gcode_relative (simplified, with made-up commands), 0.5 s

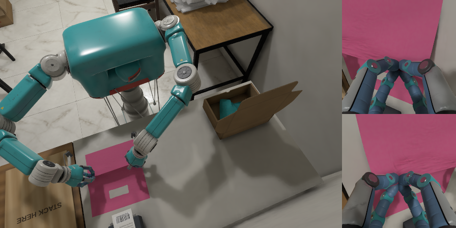R 495 -293 57, 4 43 -90, 75 58 31, 3, tips 0 -9 122, 7 0 121, 0 7 120, -8 0 121. L 510 -114 57, -4 -41 -91, -64 71 -29, 3, tips 0 8 122, 8 0 121, 0 -8 122, -9 0 122. Base. Camera 811 -25 944, -46 16 -88, 39 92 -3

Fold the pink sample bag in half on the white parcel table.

T1 G91 G1 X19.7 Y42.2 Z87.2 A0.1 B0.0 C0.8 S0.0
T1 M100 (thumb) 0.0 -3.8 2.9
T1 M100 (index) 5.9 0.0 3.6
T1 M100 (middle) 0.0 5.1 3.6
T1 M100 (ring) -5.3 0.0 3.6
T2 G91 G1 X20.1 Y41.5 Z86.1 A0.0 B0.0 C0.9 S0.0
T2 M100 (thumb) 0.0 2.2 2.1
T2 M100 (index) 4.8 0.0 2.9
T2 M100 (middle) 0.0 -3.1 2.1
T2 M100 (ring) -4.0 0.0 2.9
